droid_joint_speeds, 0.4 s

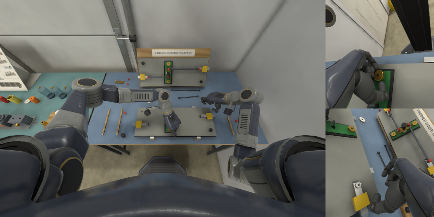R joints 69 23 -51 98 50 -90 -51, 442 -278 109, 0 0 -100, 71 70 0, 27, tips 16 18 107, 16 76 107, 7 44 74, -10 40 66, -21 39 59. L joints 10 68 -108 74 113 -64 -93, 325 -43 44, 0 0 -100, 84 54 0, 18, tips 17 -24 106, 17 -71 107, 6 -43 72, -10 -41 63, -22 -39 56. Torso joints 697. Base. Head 0 60. Camera 101 -1 691, 50 0 -87, 0 -100 0

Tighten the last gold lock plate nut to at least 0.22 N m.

[0.00, 0.00, 0.00, -0.01, 0.00, 0.01, 0.00, 0.72, 0.000, 0.000, 0.000, 0.000, 0.000, 0.000, 0.000, 0.000, 0.000, 0.000, 0.000, 0.000, 0.000, 0.000, 0.000, 0.45, 0.18, -0.50, 0.72, -0.67, 1.34, 1.97, 0.81, 0.000, 0.000, 0.000, 0.000, 0.000, 0.000, 0.000, 0.001, 0.004, 0.000, 0.000, 0.005, 0.000, 0.000, 0.007, 0.001, 0.000, 0.000, 0.000, 0.00, 0.00]
